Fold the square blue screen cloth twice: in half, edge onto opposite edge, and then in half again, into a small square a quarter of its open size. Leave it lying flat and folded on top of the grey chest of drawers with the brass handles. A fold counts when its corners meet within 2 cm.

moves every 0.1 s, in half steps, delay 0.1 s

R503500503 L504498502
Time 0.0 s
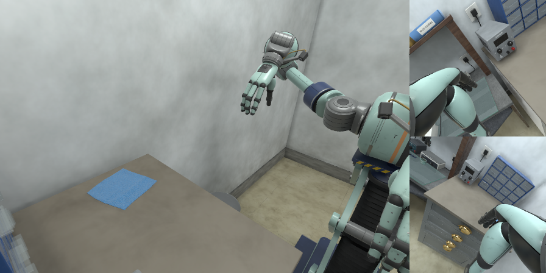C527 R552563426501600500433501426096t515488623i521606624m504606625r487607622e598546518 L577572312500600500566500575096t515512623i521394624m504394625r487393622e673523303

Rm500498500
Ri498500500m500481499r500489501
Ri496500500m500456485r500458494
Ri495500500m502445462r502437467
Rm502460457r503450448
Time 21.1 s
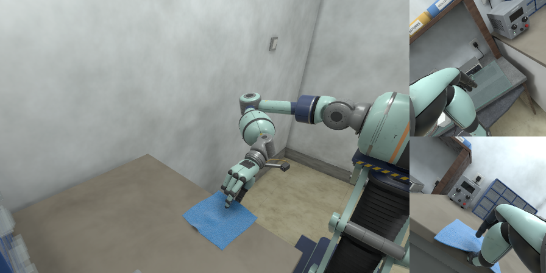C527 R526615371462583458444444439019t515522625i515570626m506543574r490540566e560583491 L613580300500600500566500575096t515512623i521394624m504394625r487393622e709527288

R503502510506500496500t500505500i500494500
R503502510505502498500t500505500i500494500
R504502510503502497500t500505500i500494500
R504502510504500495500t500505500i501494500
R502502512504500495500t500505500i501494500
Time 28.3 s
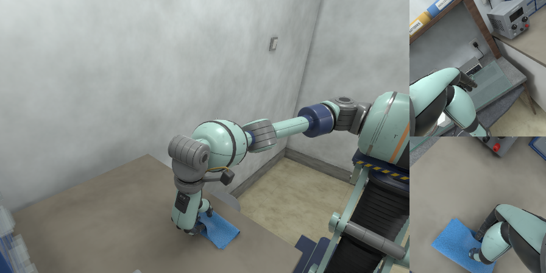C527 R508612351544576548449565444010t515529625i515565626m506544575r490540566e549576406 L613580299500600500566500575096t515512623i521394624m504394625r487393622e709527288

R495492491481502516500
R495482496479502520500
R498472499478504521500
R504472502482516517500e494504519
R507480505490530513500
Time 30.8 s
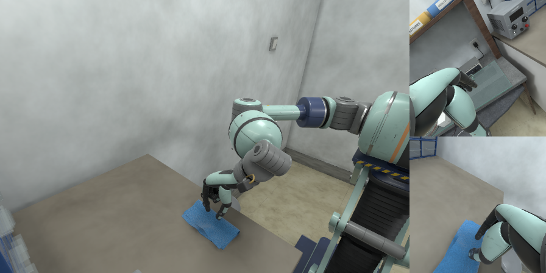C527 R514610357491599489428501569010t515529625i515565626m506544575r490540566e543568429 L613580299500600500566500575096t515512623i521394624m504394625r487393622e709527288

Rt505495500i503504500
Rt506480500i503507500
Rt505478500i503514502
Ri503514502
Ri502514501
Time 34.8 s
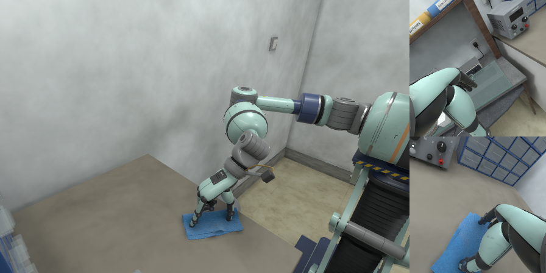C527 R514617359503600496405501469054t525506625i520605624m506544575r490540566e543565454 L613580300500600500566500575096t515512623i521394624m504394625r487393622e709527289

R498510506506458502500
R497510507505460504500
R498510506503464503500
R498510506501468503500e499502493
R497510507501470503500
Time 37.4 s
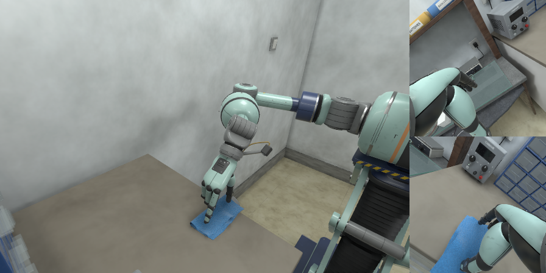C527 R517613365501600501436501423053t521506625i521605625m506544575r490540566e547566469 L613580300500600500566500575096t515512623i521394624m504394625r487393622e709526289

R517494516493502506500t494503500i495497501
R532490528484502513500t494504500i495494501
R540492536478502517500i496491501
R539494537477502519500t498503500i498490500
R536500534476500521500i499490500
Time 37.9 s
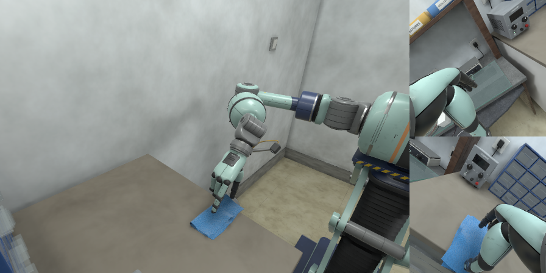C527 R523611371490599489436485425045t516510625i516596626m506544575r490540566e551568478 L613580300500600500566500575096t515512623i521394624m504394625r487393622e709526289

R532506528476500522500i500490500
R526512526474502522500t500499500i500501500
R521516522475502520500t501508499i501494500m500500499r500500499
R517520518476502521500t500499500i500500499m500500499r501500500
R514522514476502522500t500499500i500497500m500501500r501500500
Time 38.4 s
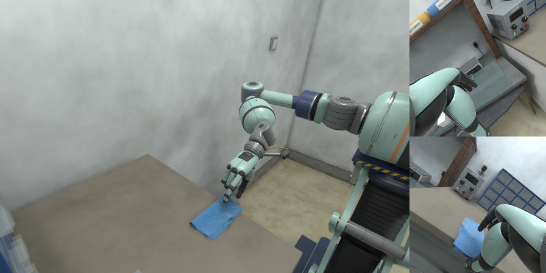C527 R529614376470589467441455433035t515514624i515586626m506544574r490540566e560570493 L613580300500600500566500575096t515512623i521394624m504394625r487393622e709526289

R508524507476502521500t500497500i500497500m500500501r500500501
R500526500479500520500t500511499i500489500m500500499r499500499
R489524489487500512500t499500500i500499500m500499500r499500500
R482520480t500499500i500499500
R479510476t500495500i500503500m500500501
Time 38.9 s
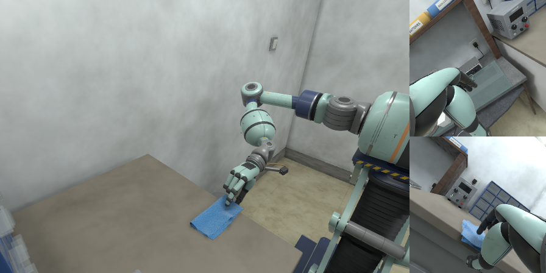C527 R528620375457577452448436444031t515516624i515580626m506543574r490540566e561572494 L613580300500600500566500575096t515512623i521394624m504394625r487393622e709526289

R482500480
R491492490
R498486499t500499500
R499480502
R499474502
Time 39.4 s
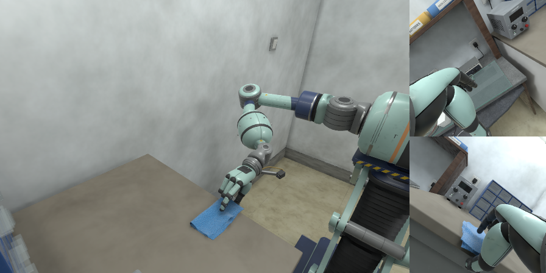C527 R525619371457577453448436443035t515512624i515581626m506543575r490540566e558573490 L613580300500600500566500575096t515512623i521394624m504394625r487393622e709526289

R500470500
R502472501
R502482501
R501492503
hold
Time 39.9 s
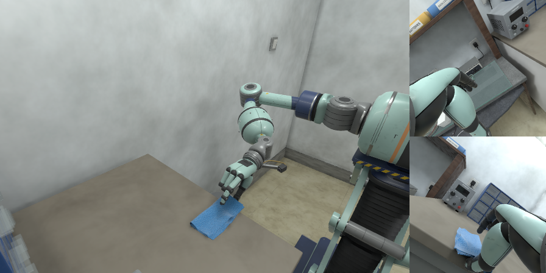C527 R524613371457577453448436443036t515512624i515582626m506543575r490540566e559572491 L613580300500600500566500575096t515512623i521394624m504394625r487393622e709526289

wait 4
R498498504
hold
hold
hold
R503500503501500498500t500504500i500497500
R503502503503500497500t500505500i500495500
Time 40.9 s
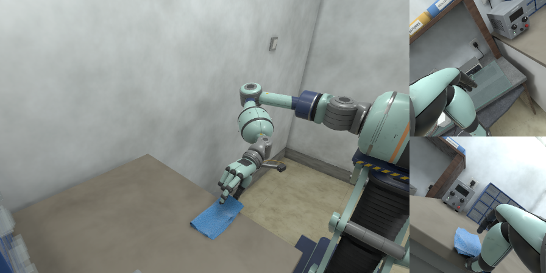C527 R524613371457577453448436443036t515512624i515582626m506543575r490540566e559572491 L613580300500600500566500575096t515512623i521394624m504394625r487393622e709526289

R503502503503500497500t500505500
R503502503504500495500t500504500i500495500
R503502503506500496500t500504500i500495500
R503500503506500496500i500495500
R505500504504500495500t500504500i500495500
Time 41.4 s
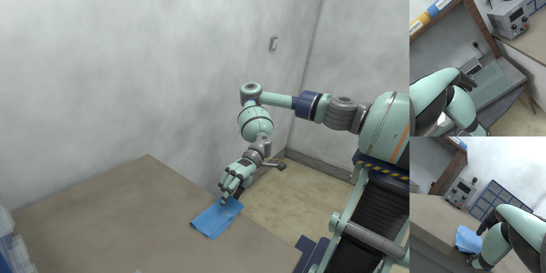C527 R524614372460580456446440441026t515518624i515574626m506543575r490540566e559572491 L613580300500600500566500575096t515512623i521394624m504394625r487393622e709526289

R505500504503500497500t500504500i500495500
R503502503503500497500t500504500i500494500
R503502503504500495500t500504500i500494500
R502500505504500495500t500504500i500494500
R502500505504500495500t500504500i500494500
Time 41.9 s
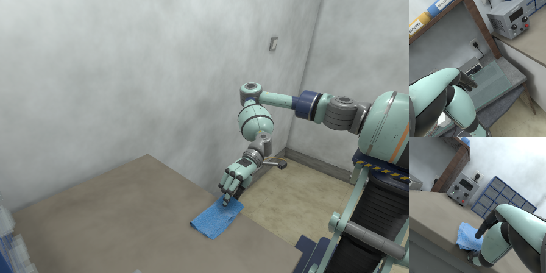C527 R525615372463584459443445439016t515524624i516566626m506543575r490540566e559572491 L613580300500600500566500575096t515512623i521394624m504394625r487393622e709526289

R503502503506500496500t500504500i500494500
R505502504505500498500t500504500i501494500
R504502506503500497500t500505500i501494500
R504502506504500495500t500505500i501494500
R504500506t499505500i500494500
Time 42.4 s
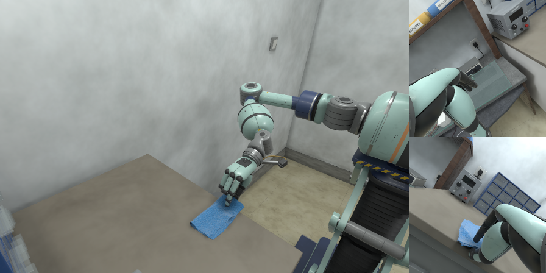C527 R526616373466587463442450436005t515530624i516557626m506544575r490540566e559571491 L613580299500600500566500575096t515512623i521394624m504394625r487393622e709526289

R504500506t499505500i500494499
R504502506t500505500i501493498
R505502504t500505500
R505500504t500506500
R503500503t500507499
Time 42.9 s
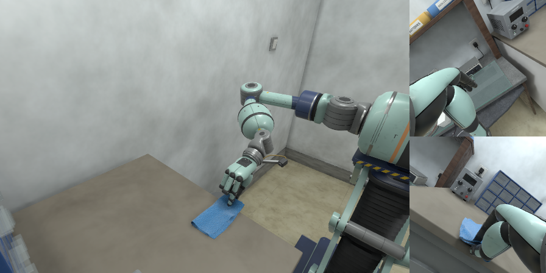C527 R527617374467587464441451435000t515535625i517551625m506544575r490540566e559571492 L613580300500600500566500575096t515512623i521394624m504394625r487393622e709526289

Rt501509499i500499500
Rt501508498i501495499m500500499
Rt501512496i501489496m500500497r500500497
Rt502513496i502488496
Rm500500497r500500497
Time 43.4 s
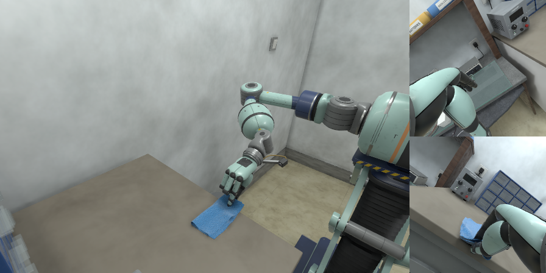C527 R527617374467587464441451435000t514538626i517552626m506544573r490540565e559571492 L613580300500600500566500575096t515512623i521394624m504394625r487393622e709526289

Rm500500497r500500497
Rm500500497
Rm500500497r500500497
Rm500500497r500501497
Rm500500497
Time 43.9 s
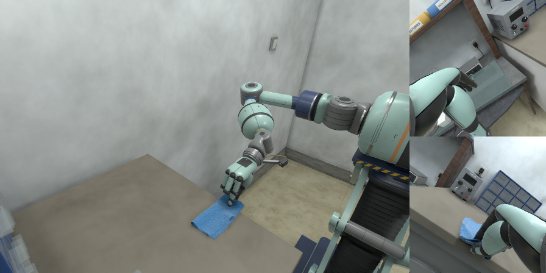C527 R527617374467587464441452435000t515537626i518552626m506544568r490540561e559571492 L613580300500600500566500575096t515512623i521394624m504394625r487393622e709526289

Rm500500497r500501497
Rm500500497
Rm500501498r500501498
Rm500501498
Rr500502499
hold
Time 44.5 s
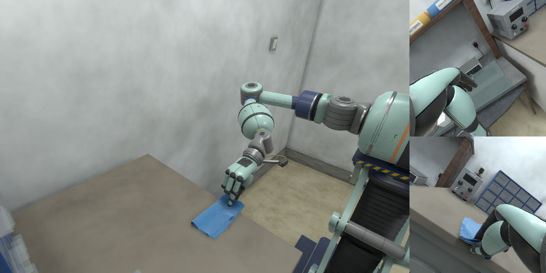C527 R527617374467587464441452435000t515537626i518552626m506545563r490543556e559571492 L613580300500600500566500575096t515512623i521394624m504394625r487393622e709526289

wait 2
R498490499507500492500
R495482496517500485500
R494478493519500484500
R493478491520500482500
R489478489521500480500e467482443 Le486508498
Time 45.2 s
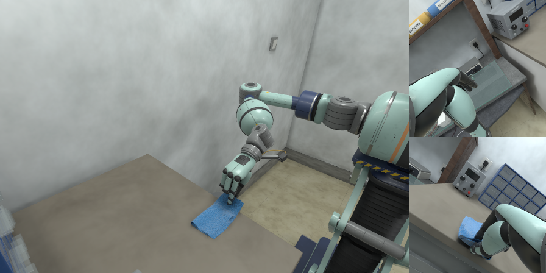C527 R526614374475593473437463431000t515537626i518552626m506545563r490544555e557571489 L613580300500600500566500575096t515512623i521394624m504394625r487393622e709526289

R486478486521500480500
R482476482524500479500
R481482477527500476500
R476482473527502476500
R475484472527502476500
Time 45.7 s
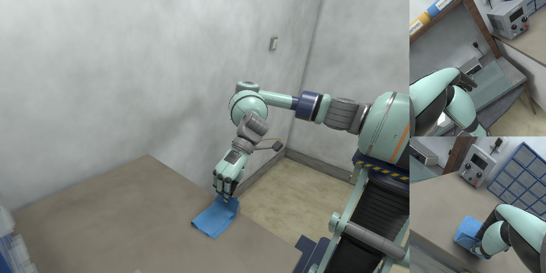C527 R522610369495600494433493426000t515537626i518552626m506545563r490544555e550565476 L613580300500600500566500575096t515512623i521394624m504394625r487393622e709526289

R473490470527500476500
R472494467527500476500
R472496469527500476500
R473500470527500476500
R475506472526502478500
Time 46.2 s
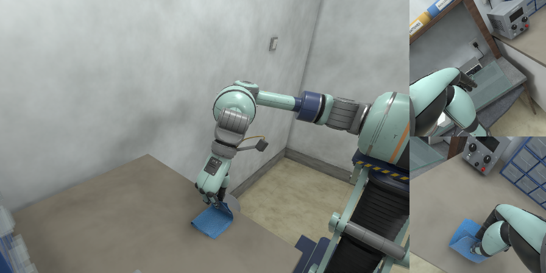C527 R516607361519596520436528429000t515537626i518552626m506545563r490544555e544559452 L613580300500600500566500575096t515512623i521394624m504394625r487393622e709526289

R478510476525502480500
R480512479524500479500
R485512483523500481500
R490514487522500483500
R495514491519500484500
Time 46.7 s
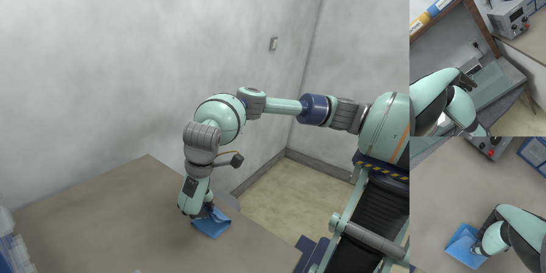C527 R510610355539582542445557439000t515537626i518552626m506545563r490544555e544559426 L613580300500600500566500575096t515512623i521394624m504394625r487393622e709526289

R498518495513500490500
R501524498
R504518502
hold
hold
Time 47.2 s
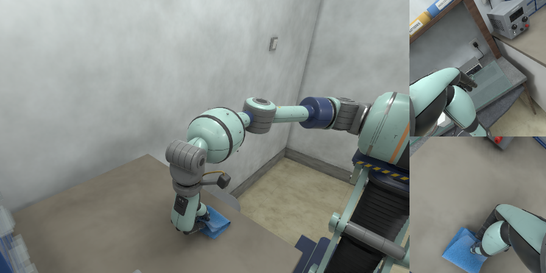C527 R508615352546574550450567445000t515538626i518552626m506545563r490544555e547562411 L613580299500600500566500575096t515512623i521394624m504394625r487393622e709526289

hold
hold
R509500506
R511500505
R511498505
hold
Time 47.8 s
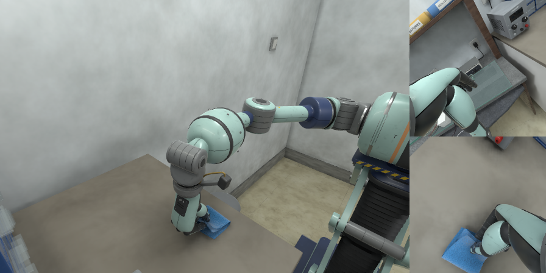C527 R509616352545574550450567445000t515538626i518552626m506545563r490544555e547562412 L613580300500600500566500575096t515512623i521394624m504394625r487393622e709526289

hold
hold
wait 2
R509500506
hold
hold
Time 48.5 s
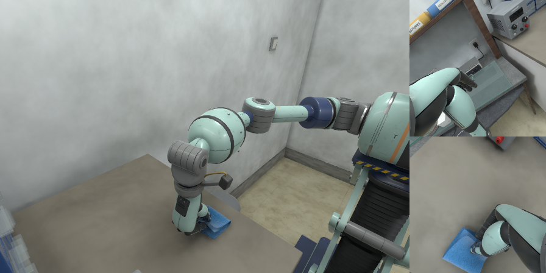C527 R509616352545574550450567445000t515538626i518552626m506545563r490544555e547562412 L613580300500600500566500575096t515512623i521394624m504394625r487393622e709526289

hold
R509492506t501511496i501491497m500500501r500499501
R508488507t500503498i499500499m500499505r500498504
R508486507t500495499i498509500m500498508r500498507
R507488505t500492499i497517501m500500506r500500507
R504492502t500491499i497518500m500500506r500499506
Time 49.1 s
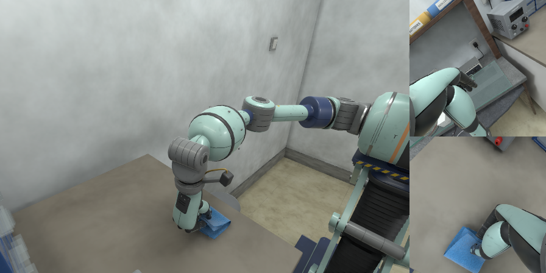C527 R509613353545574550450567445000t515535625i516555626m506543569r490541561e547561413 L613580300500600500566500575096t515512623i521394624m504394625r487393622e709526289

R501496498497500501500t500495500i499507499m500500504r500499504
R498498495494500504500i500499499m500500502
R495496491493500508500m500500501
R491494490488500513500e512500477
R492490488482500517500e503494497
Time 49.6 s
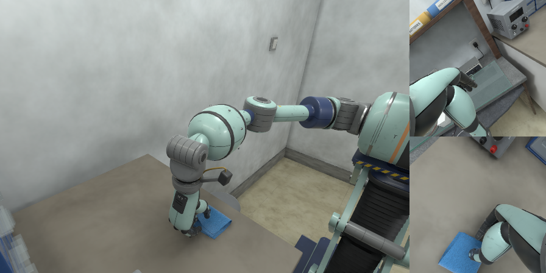C527 R507613349542578546447562442011t515528624i515565625m506543573r490540566e548561411 L613580300500600500566500575096t515512623i521394624m504394625r487393622e709526289

R494478493476500521500
R499472497477500519500
R501478503487500512500
hold
hold
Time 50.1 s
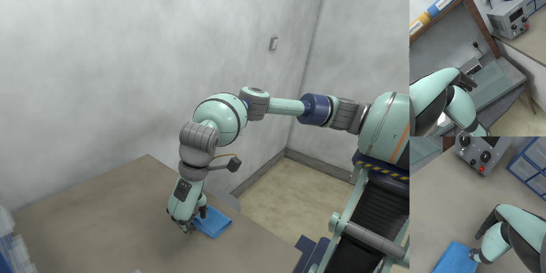C527 R504608347529590533440544434011t515529625i515565625m506543574r490540566e545557423 L613580300500600500566500575096t515512623i521394624m504394625r487393622e709526289

R504500502498500499500
hold
hold
hold
hold
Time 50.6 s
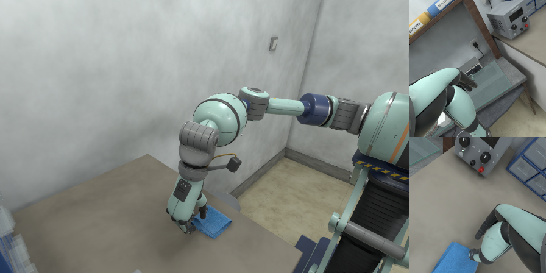C527 R504609347530590532440544433011t515529625i515565625m506543574r490540566e545557423 L613580300500600500566500575096t515512623i521394624m504394625r487393622e709526289

R507494509489500511500t500497500i500503500
R510490519478498521500t500493500i500507500
R512490533473496524500t500492500i500508500
R518494542474496522500i500506500
R519502542477498519500
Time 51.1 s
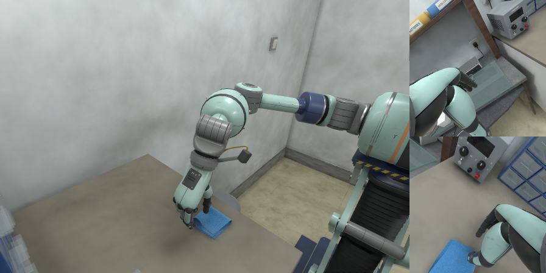C527 R505607351515597518436523427021t515522625i515572625m506543574r490540566e543557438 L613580300500600500567500575096t515512623i521394624m504394625r487393622e709526289

R518506542479498515500
R516510545482498512500
R514512545487498510500
R512520529491500505500e503508519
R507528509497500501500
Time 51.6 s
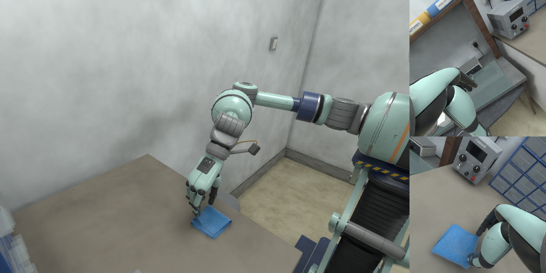C527 R508610361501600502435502424023t515520625i515574625m506543574r490540566e545563461 L613580300500600500566500575096t515512623i521394624m504394625r487393622e709526289

R502528501
R502528501
R501518503
R503510503
R503506503500500500500t501498500
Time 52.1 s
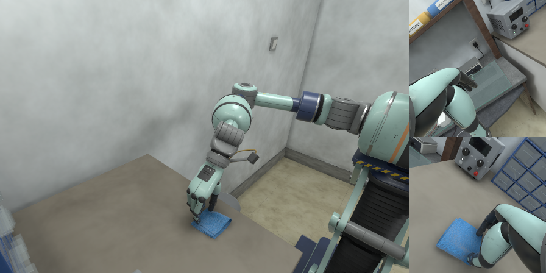C527 R508616361501600501435501424022t515521624i515573625m506543574r490540566e545564463 L613580300500600500566500575096t515512623i521394624m504394625r487393622e709526289

hold
R501494503
R503480503t500497500
R503458503
R504444502t499500500
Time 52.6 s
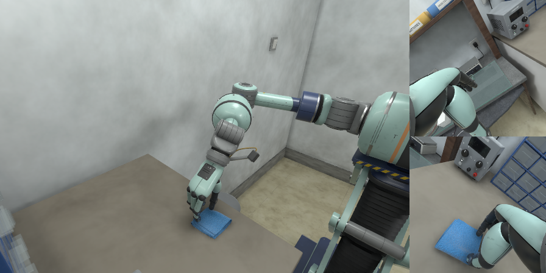C527 R508614362501600501435502424025t515519624i515574625m506543574r490540566e545564463 L613580299500600500566500575096t515512623i521394624m504394625r487393622e709526289

R504460502t500501500
hold
hold
hold
R501474513t500498500i500502500
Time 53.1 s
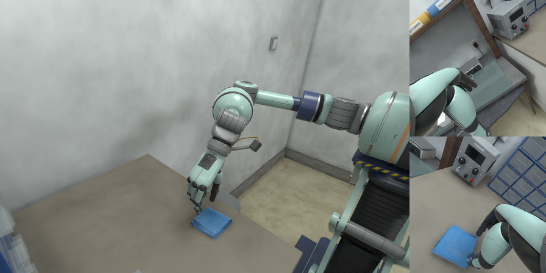C527 R508607361501600501435502424024t515519624i515574625m506543574r490540566e545562463 L613580299500600500566500575096t515512623i521394624m504394625r487393622e709526289

R502448527t500495500i500506500
R503440546t500491500i500509500
R503444566t500490500i500510500
R503448583t500489500i500510500
R502454591t500489500i500510500
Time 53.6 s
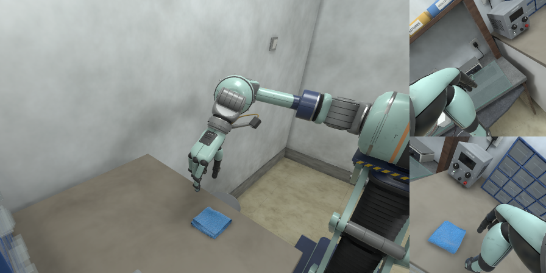C527 R508594373501600501435501424039t515510624i515584626m506543574r490540566e548561471 L613580300500600500566500575096t515512623i521394624m504394625r487393622e709526289

R503460592t500489500i500511500
R504468586t500489500i500511500
R501474576t500489499i500510499
R502482564t500491499i500508498
R502490538t500494499
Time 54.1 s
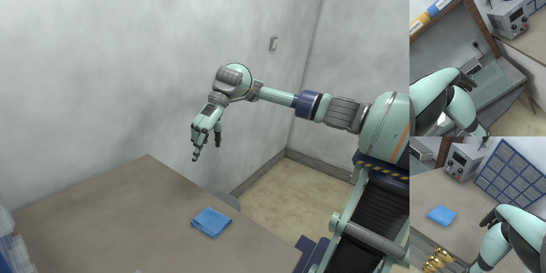C527 R508586396501600501435501424066t515492624i515602625m506543574r490540566e556564487 L613580300500600500566500575096t515512623i521394624m504394625r487393622e709526289

hold
hold
hold
hold
hold
